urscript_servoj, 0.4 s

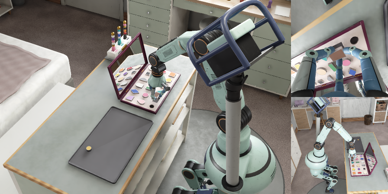R joints 18 13 114 5 42 -53, 393 -128 51, 1 0 -100, 85 53 0, 27, tips 0 -23 146, 17 10 145, -19 11 146. Torso joints 157. Base. Camera -97 1076 1272, 30 -66 -69, -90 -44 2
servoj([0.3073, 0.2263, 1.9820, 0.0863, 0.7416, -0.9252])
rq_move(207)
set_thumb([0.000, -0.023, 0.146])
set_index([0.017, 0.010, 0.145])
set_middle([-0.019, 0.011, 0.146])
set_torso([0.157])
set_base([0.000, 0.000, 0.0000])

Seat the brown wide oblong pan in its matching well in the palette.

servoj([0.3045, 0.2649, 1.9972, 0.0915, 0.6870, -0.9383])
rq_move(234)
set_thumb([0.000, -0.013, 0.142])
set_index([0.011, 0.006, 0.143])
set_middle([-0.009, 0.000, 0.140])
